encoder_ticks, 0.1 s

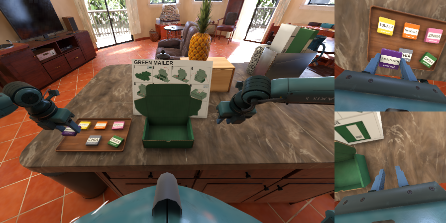R joints 114 54 -124 119 -104 62 -113, 463 -235 128, 34 0 -94, 1 -100 0, 30. L joints 51 76 -54 106 77 -81 24, 441 406 98, 18 -1 -98, -6 -100 0, 54. Torso joints 496. Base. Head 0 43. Camera 112 0 509, 73 0 -68, 0 -100 0
3339,2668,640,3403,865,2755,762,30,2634,2913,1429,3252,2924,1128,2322,54,496,0,0,2048,2048,2538

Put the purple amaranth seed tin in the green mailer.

3338,2668,640,3403,864,2754,762,30,2693,2838,1394,3297,2894,1065,2434,51,497,0,0,2048,2049,2538
